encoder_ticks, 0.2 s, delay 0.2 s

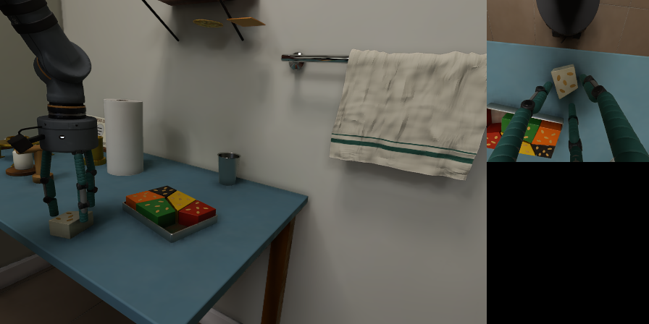R joints -2 -6 0 146 -10 39 -49, 411 36 43, 0 0 -100, -74 67 0, 68. Torso joints 609. Camera 113 -524 324, 85 46 -26, 49 -87 8
2021,1974,2048,3707,1931,2496,1491,68,609

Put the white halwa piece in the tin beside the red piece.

2022,1974,2047,3709,1932,2496,1490,55,609
